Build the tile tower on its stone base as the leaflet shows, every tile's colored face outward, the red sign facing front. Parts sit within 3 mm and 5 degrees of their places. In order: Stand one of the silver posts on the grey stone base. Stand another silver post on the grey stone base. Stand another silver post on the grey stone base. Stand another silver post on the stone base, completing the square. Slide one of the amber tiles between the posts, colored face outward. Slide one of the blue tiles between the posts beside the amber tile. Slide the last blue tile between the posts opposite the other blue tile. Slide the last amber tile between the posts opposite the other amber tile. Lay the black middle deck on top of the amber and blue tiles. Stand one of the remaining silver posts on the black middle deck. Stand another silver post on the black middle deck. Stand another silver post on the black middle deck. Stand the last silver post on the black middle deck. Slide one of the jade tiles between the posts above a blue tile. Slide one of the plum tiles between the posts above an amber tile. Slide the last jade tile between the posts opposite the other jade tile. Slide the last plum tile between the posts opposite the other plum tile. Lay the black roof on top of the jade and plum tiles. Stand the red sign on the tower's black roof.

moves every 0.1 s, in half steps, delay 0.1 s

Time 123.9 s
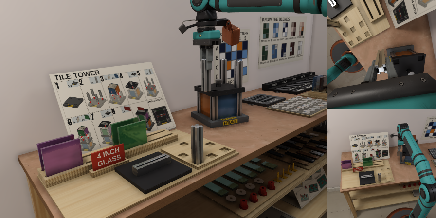C516 R543533493500600499462500592024

R544502579
R529508550502504499500
R515510526
R507506510
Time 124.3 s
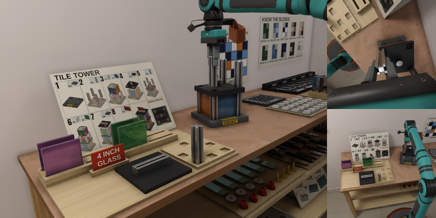C516 R550533506500600500465500594024

hold
hold
hold
hold
hold
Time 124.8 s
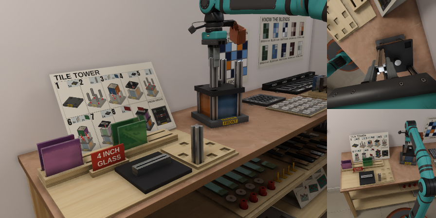C516 R551534507500600500465500594024

hold
R501498497
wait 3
R503504498
R503512498
R503520498
R501524497
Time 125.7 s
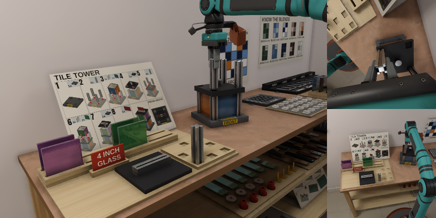C516 R551536507500600500465500594024

R499520498
R500516500
R502508499
hold
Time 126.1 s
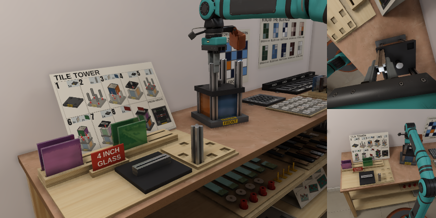C516 R551540507500600500465500594024

hold
R502502499500500500514
hold
hold
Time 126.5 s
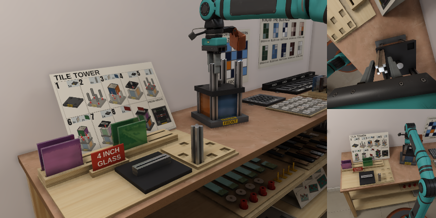C516 R551540507500600500465500594038

R501496497
R501494497
R501486497
R502474499
R502448499
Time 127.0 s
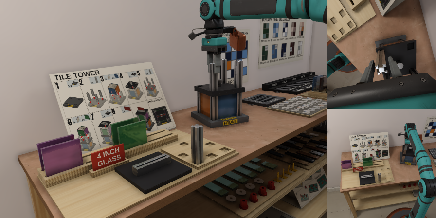C516 R551539507500600500465500594038

R501426497
R498414489
R494418477500498500500
R488436457500496500500
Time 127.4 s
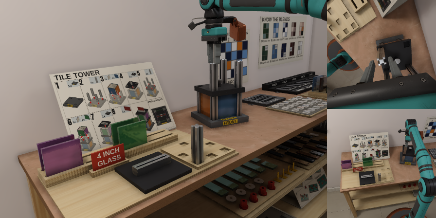C516 R551527506500600500465500594038

R479458437500494500500
R470486409500494500500
R463508388498490501500
R460530368498488501500
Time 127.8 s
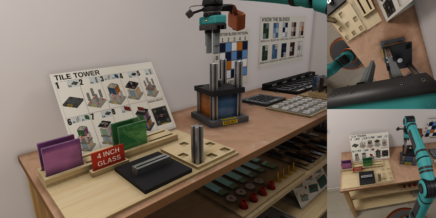C516 R546521495500600501462500593038

R458546362498486501500
R458558359500484500500
R460564358500482500500
R461566360498482501500
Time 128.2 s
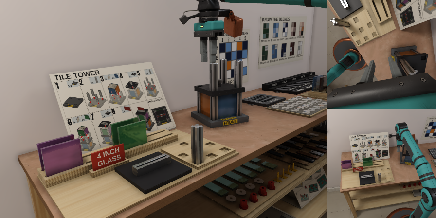C516 R539529471500600501454500589038

R463568359498482501500
R461568360498484501500
R459566361498484501500
R459566364498486501500
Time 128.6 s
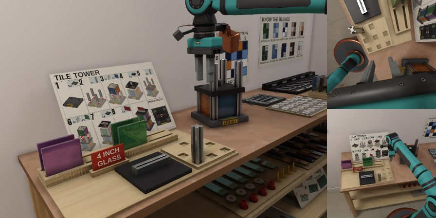C516 R532541446501600501445500584038

R459564371498488501500
R466562388498490501500
R471556411
R481544440498496501500
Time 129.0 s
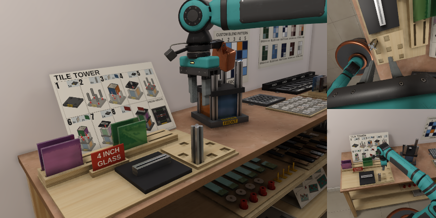C516 R526551427501600501440500580038

R489532466
R497518485
hold
hold
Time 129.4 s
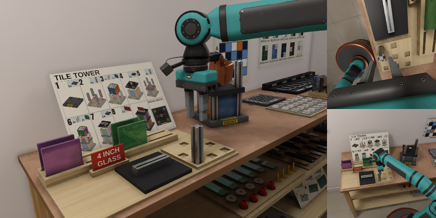C516 R523559419501600500439500579038

R502498499
hold
R502500499
R502510499
R502524499
